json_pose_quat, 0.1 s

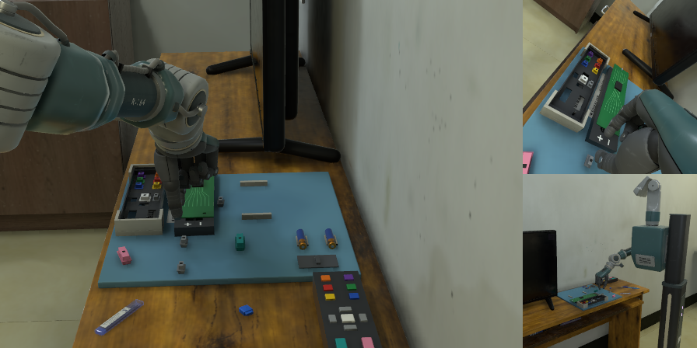R 425 -105 69, 2 6 -100, 33 94 6, 9, tips 15 30 124, 15 64 125, 7 43 74, -10 40 66, -22 39 59. Base. Camera 253 -1047 516, 27 88 -39, 95 -30 -1
{"arm": {"position": [0.425, -0.105, 0.069], "rotation": [0.006, 0.170, 0.985, 0.031], "gripper": 0.009, "thumb": [0.015, 0.030, 0.124], "index": [0.015, 0.064, 0.125], "middle": [0.007, 0.043, 0.074], "ring": [-0.010, 0.040, 0.066], "little": [-0.022, 0.039, 0.059]}, "base": [0.000, 0.000, 0.000]}

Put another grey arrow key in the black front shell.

{"arm": {"position": [0.429, -0.119, 0.056], "rotation": [0.005, 0.172, 0.985, 0.031], "gripper": 0.008, "index": [0.015, 0.063, 0.125], "middle": [0.007, 0.042, 0.073], "ring": [-0.010, 0.041, 0.066], "little": [-0.022, 0.039, 0.060]}}
